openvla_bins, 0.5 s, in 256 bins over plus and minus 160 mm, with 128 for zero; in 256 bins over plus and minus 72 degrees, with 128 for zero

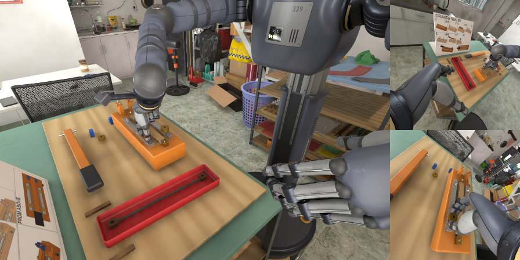R -149 12 626, 2 84 54, -42 -48 77, 19, tips 14 28 124, 24 62 125, 6 63 126, -10 43 56, -22 42 51. L 153 38 277, -17 5 98, 92 -36 18, 96, tips 15 12 123, 21 -106 124, 4 -106 125, -13 -107 122, -28 -104 102. Base. Camera 441, -3 -84 -54

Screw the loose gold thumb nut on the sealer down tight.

128 128 127 128 127 127 11 127 121 129 128 130 128 128 133 130 128 128 128 128 128 128 128 128 128 128 128 128 255 128 128 128 128 128 128 128 128 128 128 128 128 128 128 128 128 128 128
